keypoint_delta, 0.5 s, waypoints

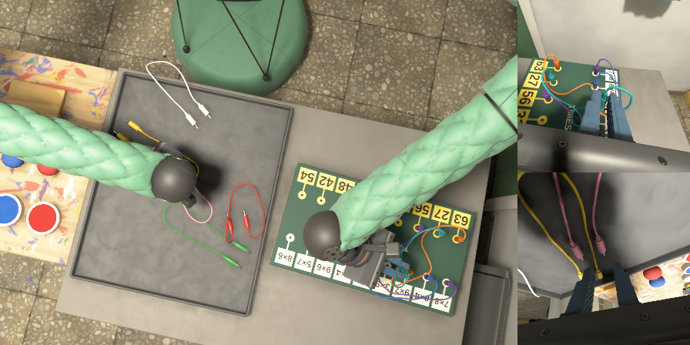R -257 1069 157, -45 85 27, -53 -1 -85, 26. L 277 972 -71, 76 56 -32, -38 0 -92, 10. Base. Camera 1137, 0 99 13, 100 0 0

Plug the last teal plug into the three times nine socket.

R501500500500499501500499501 L488579505521470504513470485 B500500500
